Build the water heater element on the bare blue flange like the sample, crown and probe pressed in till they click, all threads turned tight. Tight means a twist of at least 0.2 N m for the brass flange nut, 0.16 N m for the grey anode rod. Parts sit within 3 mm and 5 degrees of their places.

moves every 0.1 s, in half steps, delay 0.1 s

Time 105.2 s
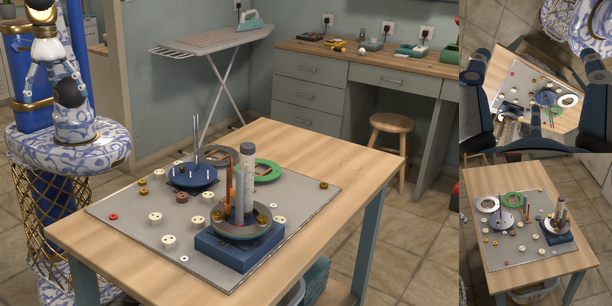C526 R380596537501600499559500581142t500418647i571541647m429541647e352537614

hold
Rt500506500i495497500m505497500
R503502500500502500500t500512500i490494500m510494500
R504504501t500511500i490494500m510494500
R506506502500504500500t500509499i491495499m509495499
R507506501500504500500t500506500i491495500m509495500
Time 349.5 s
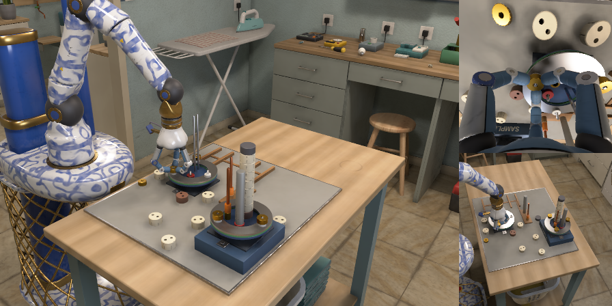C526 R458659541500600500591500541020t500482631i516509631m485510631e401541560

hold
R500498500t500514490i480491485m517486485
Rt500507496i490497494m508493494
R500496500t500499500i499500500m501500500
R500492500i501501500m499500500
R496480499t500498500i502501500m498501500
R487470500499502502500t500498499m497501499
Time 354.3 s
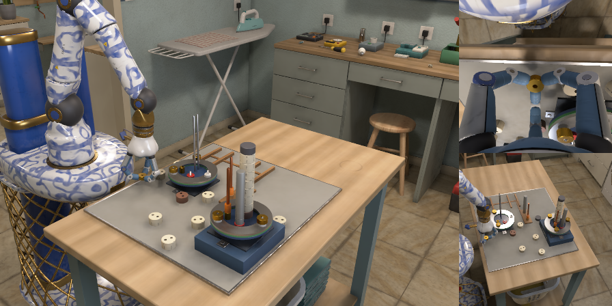C526 R434665542493600497594508532020t500482632i516509631m484509632e392538562

R547456451500558497500
R559452440500572497500
R570458436500578497500
R579470441498578499500
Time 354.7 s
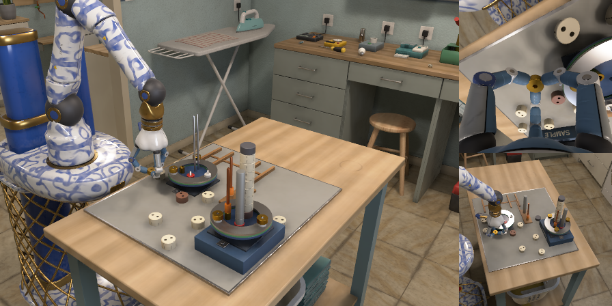C526 R446655530494600501598506482020t500482632i516509631m484509632e396540559

R585482449498580499500
R590488458498582499500
R594494482498580499500
R596498508498578499500
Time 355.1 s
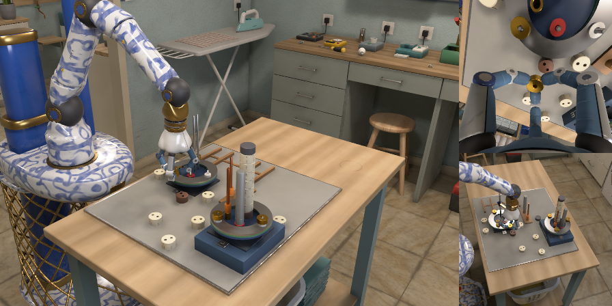C526 R466652522495600504570506429020t500482632i516509631m484509632e410546555

R587500540500576500500
R576502562500572500500
R553502568500560500500
R529502559500544500500
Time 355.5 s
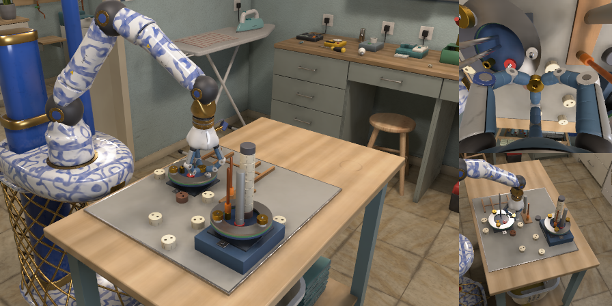C526 R482653533497600507524507403020t500482632i516509631m484509632e420551560

R513500534500524500500
hold
Rt500504498i495496498m506495496
R497500500501500498500
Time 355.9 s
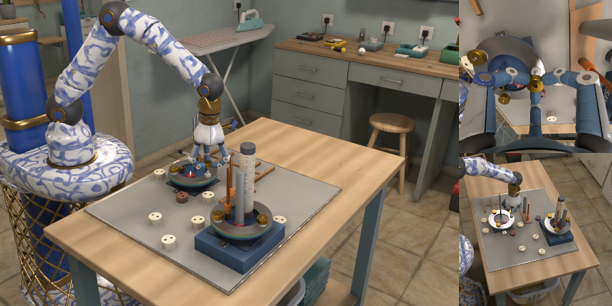C526 R484653537497600507514507401020t500482632i516509631m484509632e420551562

R499500502
hold
R502504501
R502510501498500499500
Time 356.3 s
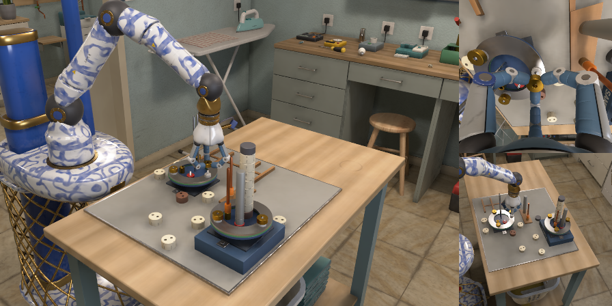C526 R484653537498600507514508401020t500482632i516509632m484509632e420551562

R502512501
R500512500
R500512500
R500510500
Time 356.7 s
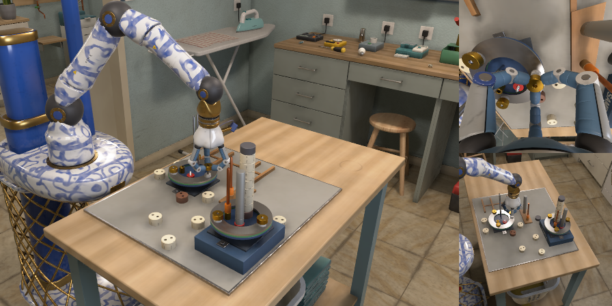C526 R484656538498600507514507401020t500482632i516509632m484509632e421552562

R499506502
hold
hold
R497504497
hold
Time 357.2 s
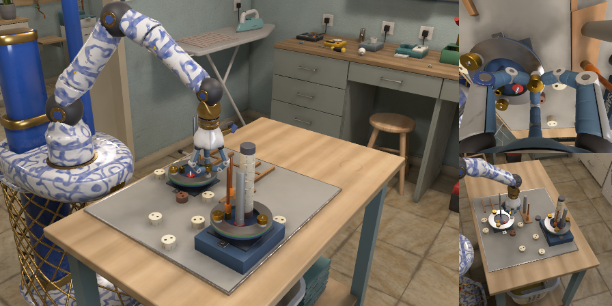C526 R484656538499600507514507401020t500482632i516508632m484508631e421552562

R500502497
R504500498
hold
R503500503
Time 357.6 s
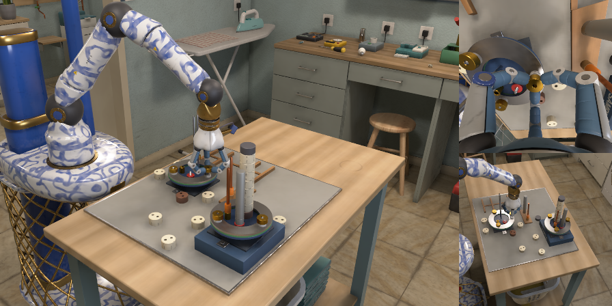C526 R484657537498600507514507401020t500481632i516508632m484508632e422552561

R503500505
R500498506
R498498506
hold
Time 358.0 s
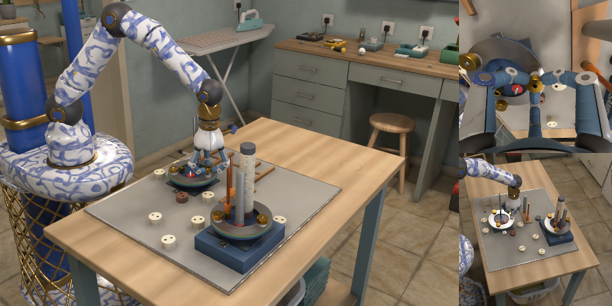C526 R484657537498600507514507401020t500482632i515509632m483509632e421552562

R497500503
R497500500
R497498497
R500498497
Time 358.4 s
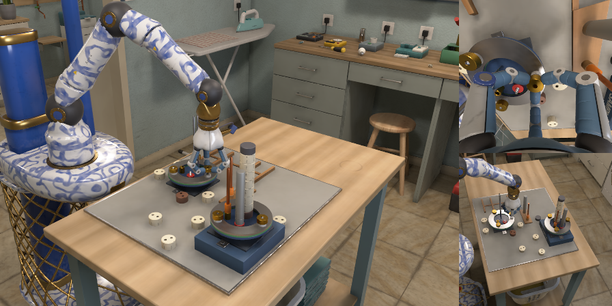C526 R484657537499600507514507401020t500482632i516509632m484509632e421552562

hold
R503500503
hold
hold
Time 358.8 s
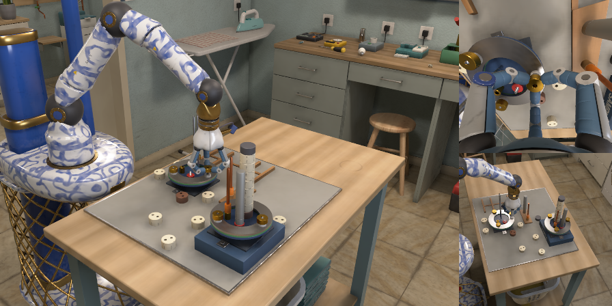C526 R484657537498600507514507401020t500482632i516509632m484509632e421552562

R499506502t500505497i494495495m507494495
R497514500500506500500t500507496i491493493m509492492
R498512499500538500500m510492492
R500504500500574500500t500508496i490493493
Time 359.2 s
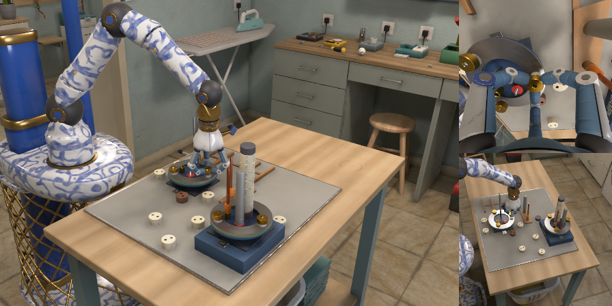C526 R484659537499600507508507401020t500482632i516508631m484508631e422552562

R499500502499590502500t500509495i489493492m511492491e501500527
R499500502499592502500i488493492m512491491
R500500503500594500500
R500500503500588500500
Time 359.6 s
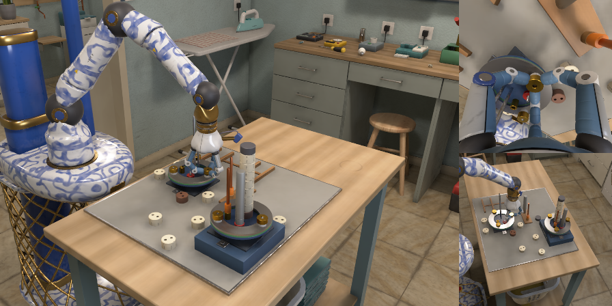C526 R484659537502600507453507412020t500482632i516508631m484508631e422552566

R500500503500554500500
R502500501500520500500
hold
hold
